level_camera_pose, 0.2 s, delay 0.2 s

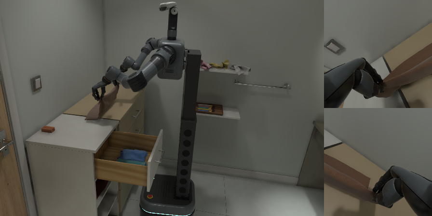R -342 626 1977, 0 100 0, -96 0 28, 2, tips 15 33 124, 24 51 125, 6 52 125, -13 48 121. L -402 624 1645, 0 100 1, 100 0 -7, 1, tips 16 -34 124, 24 -52 125, 6 -51 125, -13 -48 121. Base. Camera 1735, 2 38 92, 100 -5 0
R415657744500600500404500528002t500500500i500500500m500500500r500500500 L399656661500600501600500493001t500500500i500500500m500500500r500500500 B500500500

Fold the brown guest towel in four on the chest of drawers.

R424663743500600500404500528000t504522492i499488495m500494497r501499500 L409662660500600501600500493000t503476491i499515494m500506497
